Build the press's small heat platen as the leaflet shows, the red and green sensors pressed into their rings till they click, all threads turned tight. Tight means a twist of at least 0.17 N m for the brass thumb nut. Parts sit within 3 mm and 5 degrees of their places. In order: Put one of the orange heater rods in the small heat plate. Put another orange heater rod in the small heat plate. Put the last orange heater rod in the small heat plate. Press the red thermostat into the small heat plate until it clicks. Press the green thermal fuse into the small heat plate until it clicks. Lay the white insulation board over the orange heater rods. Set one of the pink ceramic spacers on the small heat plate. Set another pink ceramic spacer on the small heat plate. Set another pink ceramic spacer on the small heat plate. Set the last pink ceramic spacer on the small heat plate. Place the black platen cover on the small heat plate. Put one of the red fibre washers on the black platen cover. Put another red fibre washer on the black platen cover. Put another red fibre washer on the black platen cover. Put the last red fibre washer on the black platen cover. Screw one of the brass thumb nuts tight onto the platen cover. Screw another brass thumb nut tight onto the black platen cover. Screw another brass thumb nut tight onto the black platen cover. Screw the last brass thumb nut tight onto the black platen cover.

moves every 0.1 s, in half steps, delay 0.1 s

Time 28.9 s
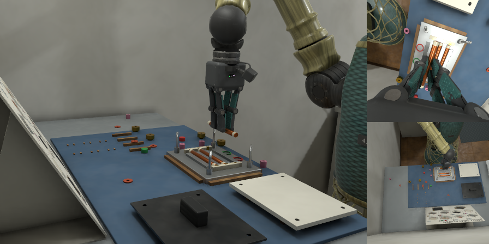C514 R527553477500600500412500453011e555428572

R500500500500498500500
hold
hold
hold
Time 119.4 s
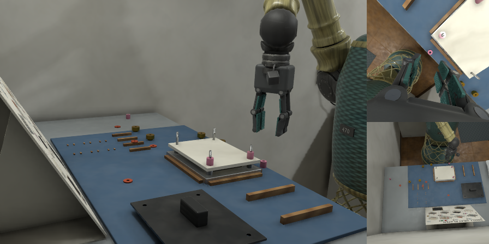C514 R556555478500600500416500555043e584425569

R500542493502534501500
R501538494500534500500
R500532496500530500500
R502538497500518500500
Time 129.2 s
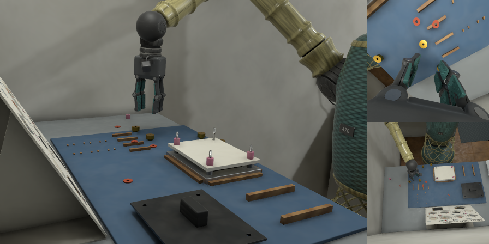C514 R476556534497600501406497534045e551449616

R471500566502536501500
R469500565502536501500
R469500565502536501500
R469500565501536503500
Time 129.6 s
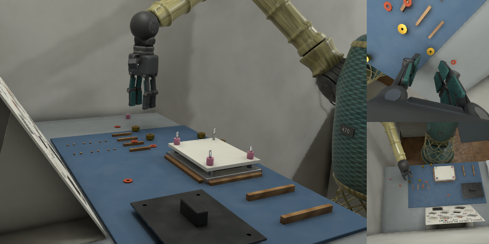C514 R469556550497600502421496561045e553448621

R471498566501534503500e508500518
R471498566501536503500e503502518
R469500565502536501500
R470500564502536501500
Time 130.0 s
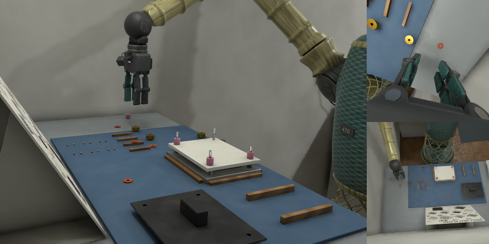C514 R462556565497600503441495581045e554448625

R472500565502536501500
R471498566501534503500
R470498564501534503500e500506512
R474500557502532501500e497508510
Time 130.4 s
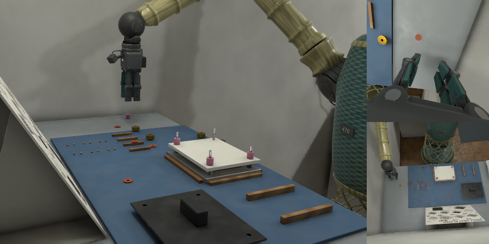C514 R456556580497600504464495593045e555448627

R479500545502526501500
R486500533502518501500
R493498517502510501500
hold
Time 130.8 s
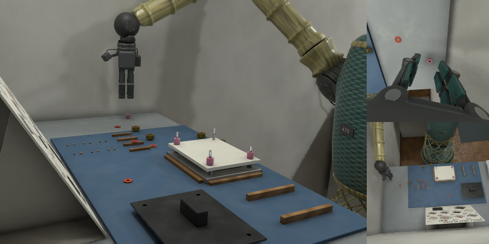C514 R451556590497600505484494599045e554449628

hold
hold
hold
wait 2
R505522503500500500484
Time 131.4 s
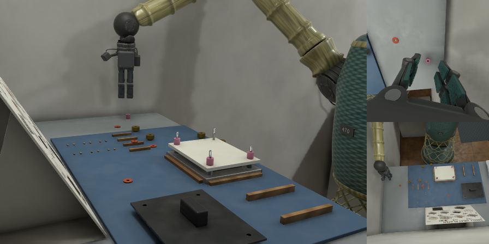C514 R450556591497600506485494599045e554449628

R509546508
R509560508
R508558507
R504550505e485518510
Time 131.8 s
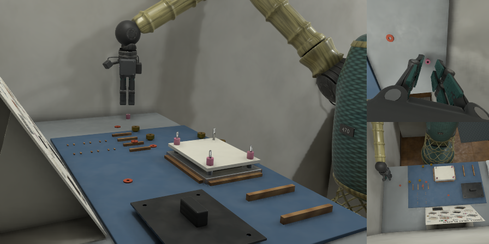C514 R452564592497600506485494599029e553451628

R502540504e485518510
R501532503e489512503
R500522500e494508499
Re497504501
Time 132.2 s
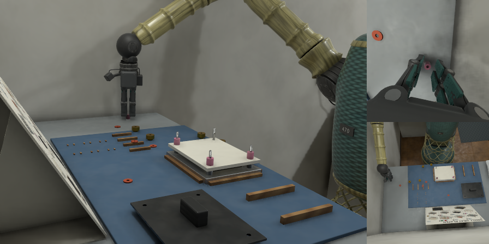C514 R452574593497600506485494599029e549455629

hold
hold
R501500498
hold
hold
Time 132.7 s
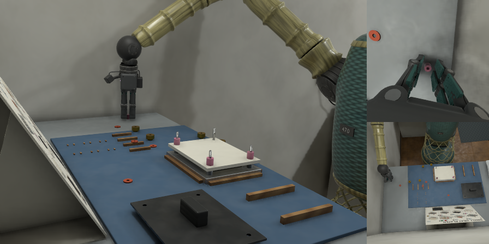C514 R452575593497600506485494599029e549455629

R500500500500500500480
hold
hold
R501498498
hold
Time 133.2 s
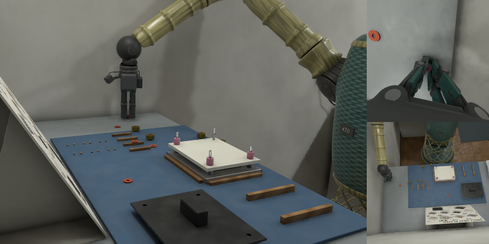C514 R452575593497600506485494599011e549455629

R501498498500500500497
hold
hold
R501468498
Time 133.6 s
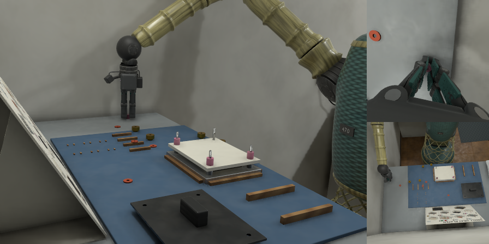C514 R452575593497600506485494599010e549455629

R506436494
R516414479
R528414463500498500500
R535436451500494500500
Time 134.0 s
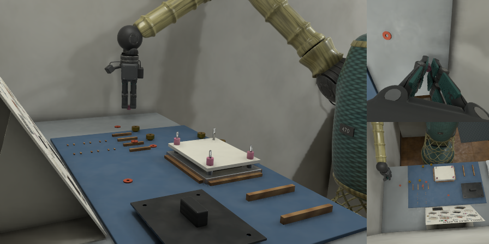C514 R454564591497600505485494599010e554450629

R539464448500486500500e524478495
R527484460499476497500
R518494476499468497500
R520500472499464497500
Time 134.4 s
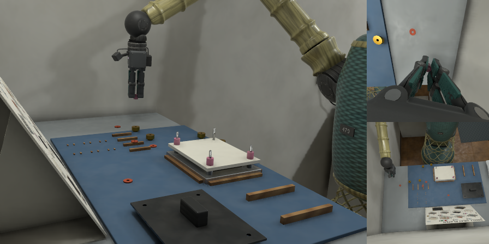C514 R461555582496600505477494597010e559445628

R529500461499462497500
R538498450498464499500
R543498441498464499500
R547498437501464498500e503496499
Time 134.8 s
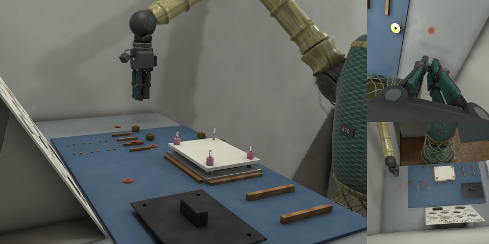C514 R467554573497600504449495586010e560445630

R546498436501464498500e501498498
R546500439499464497500
R546500439499464497500
R546500439498464499500
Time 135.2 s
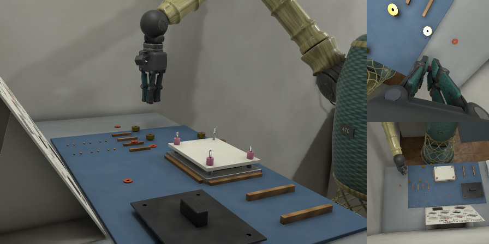C514 R476554562497600503430495571010e561443628

R547500437498464499500
R547498437499464497500e493502492
R546498436499464497500e491504492
R547500437499462497500e491504488
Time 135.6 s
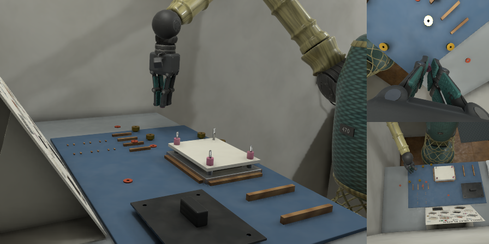C514 R487554547497600502412496547010e561443625

R547500437499464497500e491502483
R547500437498464499500e490502481
R546500436498464499500e490502481
R547500437499464497500e487504479
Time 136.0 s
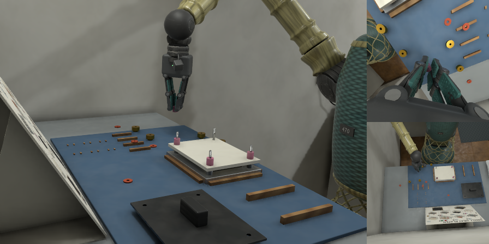C514 R498554533497600502402497520010e559443621

R547500437499464497500
R546498439499464497500
R546498439499464497500
R546500439498464499500
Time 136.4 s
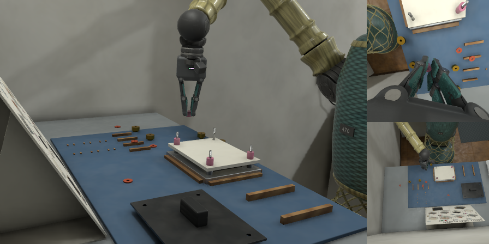C514 R508554519498600501400498493010e556443615

R545502438498464499500e484510472
R545500438499464497500e482512471
R542500443499466497500e483510469
R535500455498474499500
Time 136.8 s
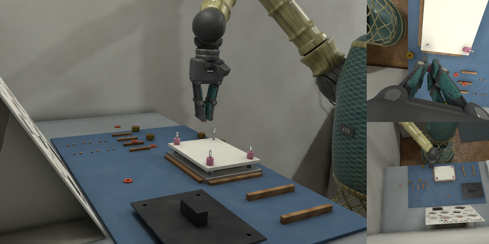C514 R518554506499600500406499466010e553445608

R525498468498482499500
R512498484
R503500495
hold
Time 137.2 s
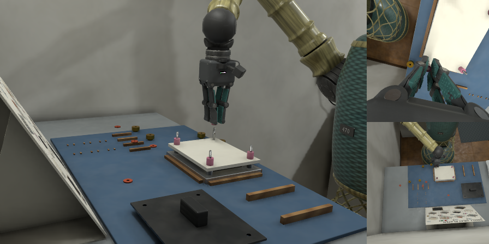C514 R523554499500600500412500453010e552445604

hold
R500500500500498500500
hold
hold
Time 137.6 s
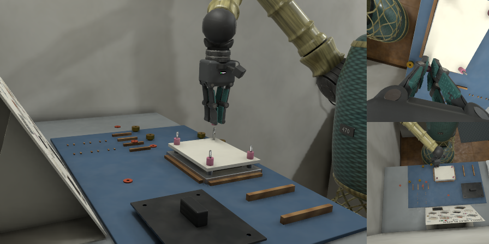C514 R523554499500600500412500453010e552445604

hold
R501504498
R502508497
R502510497
R499510497
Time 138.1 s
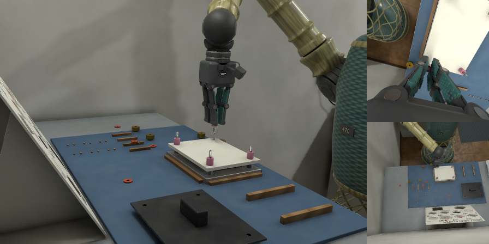C514 R524555498500600500412500452010e551445603

R500510500
R500510500
R501510498
R501510498
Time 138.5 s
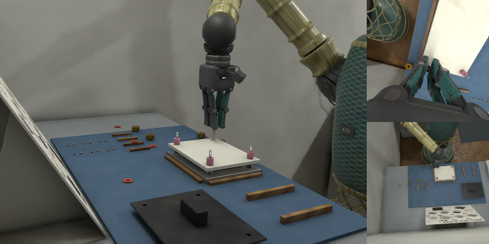C514 R524557498500600500412500452010e551446602

R500510500
R500510500
R500510500
R500510500
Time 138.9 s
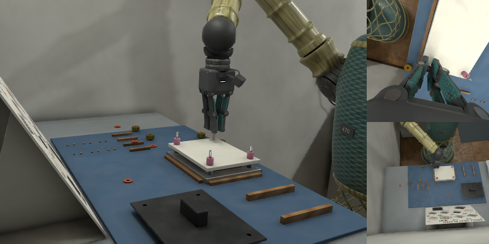C514 R524560498500600500412500452010e550447601

R500510500
R500512500
R500512500
R500510500
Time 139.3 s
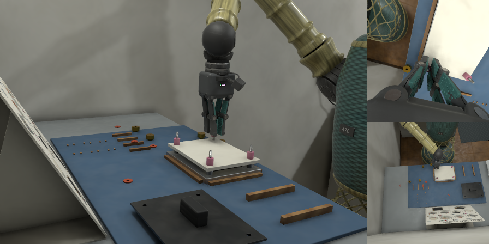C514 R524562498500600500412500452010e549447600

R501510498
R501510498
R500506500
R500500500
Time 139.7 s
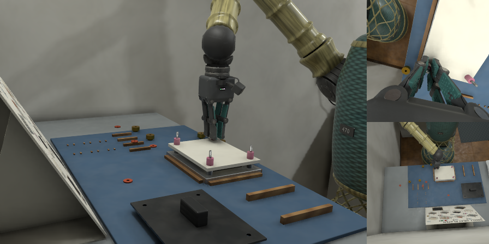C514 R524564498500600500412500452010e549448600

hold
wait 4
R501500498500500500511
hold
hold
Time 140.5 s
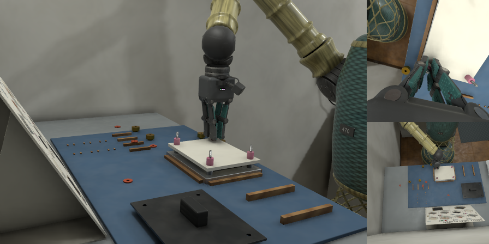C514 R524564498500600500412500452016e549448600

hold
hold
hold
R500480500
R500460500
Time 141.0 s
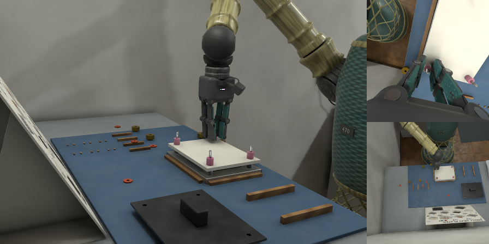C514 R524565498500600500412500452021e549448600

R502444501
R500440500500500500529
R498450499
R500468500
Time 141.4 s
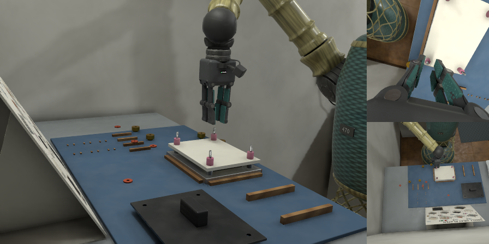C514 R524554498500600500412499452024e553444603

R500486500
hold
R501500498
hold
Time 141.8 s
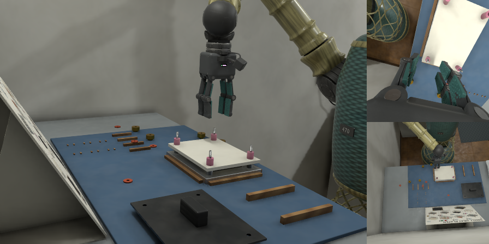C514 R524549498500600500412500452050e554443604

hold
R498498496e493506500
R493496489502498501500e491508492
R485494473501498503500e490508478
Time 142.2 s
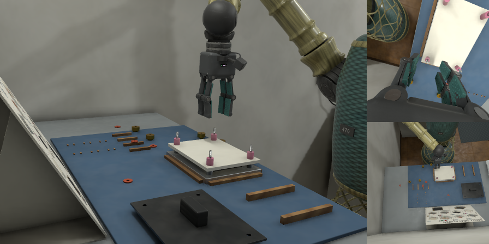C514 R523549498500600500412500452050e554444604

R481492457501498505500e485510466
R474488444501496505500e480514454
R467486433503494506500e477520443
R466484418502494508500e473526434
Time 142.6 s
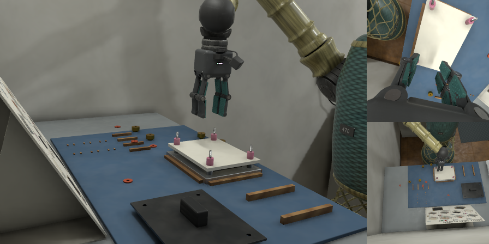C514 R518547487496600501414497450050e550446597

R466484407500494509500e473530427
R467482396500494509500e470536419
R469482388500494509500e470544411
R472484380500496509500e471550405
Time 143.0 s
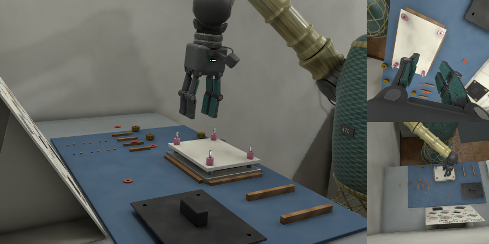C514 R511543466491600502416493446050e544453581

R477486379498496508500e475556403
R483488377e479562403
R486492379495498504500e482568402
R492496385496500502500e487570405
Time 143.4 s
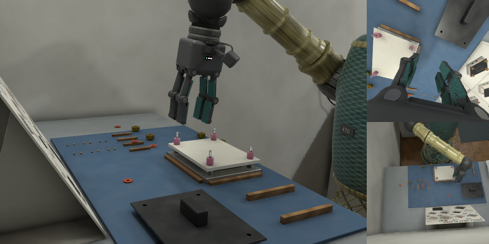C514 R507540443487599501418490444050e539465559

R497500392496502500500e492572405
R499506401497504498500e497574408
R500512410497504498500e502572416
R503516421498504496500e506570425
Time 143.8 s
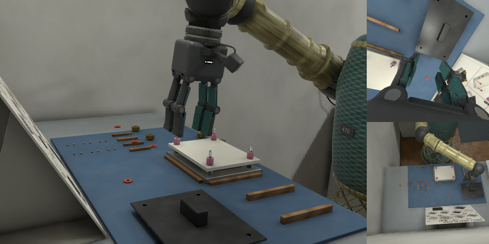C514 R506540420488599500417490445050e537481538

R506518432497506494500e507568431
R508522442498508492500e511562437
R506524453500506493500e513556445
R507524463500506493500e513548452
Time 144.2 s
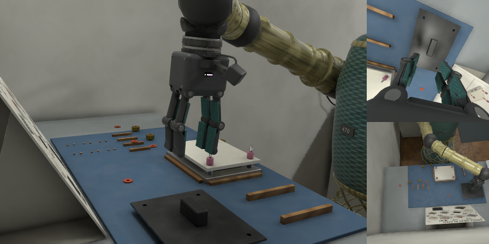C514 R507544405493600499414494449050e539496522

R507522472501506494500e515540462
R505518480501504494500e512532470
R504514484500502496500e507524479
R503510490499502497500e504514489
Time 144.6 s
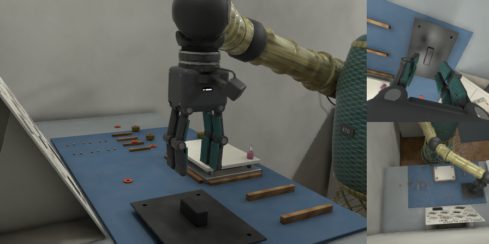C514 R508549397499600500412500452050e543505513

Re501506498
hold
hold
hold
hold
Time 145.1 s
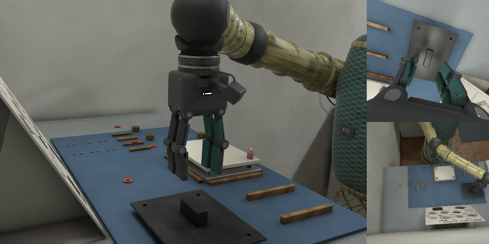C514 R509550397500600500412500453050e543507511

hold
R501522498500500500486
R501546498
R499560497502498501500
R500556500e488532505
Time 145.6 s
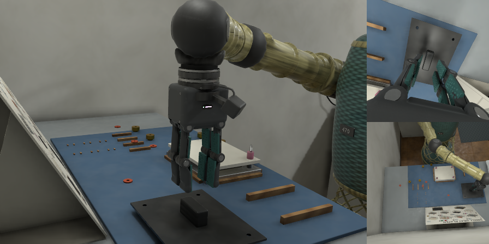C514 R509555396500600500412500453036e542509511

R503550499
R499542502
R500532500
R500522500
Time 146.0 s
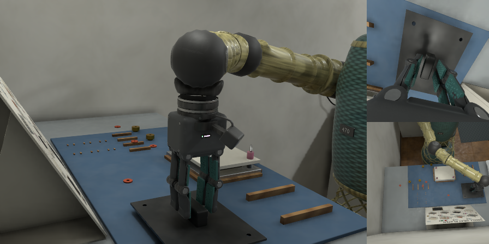C514 R509566396500600501412500452036e540515512

R500510500
hold
hold
hold
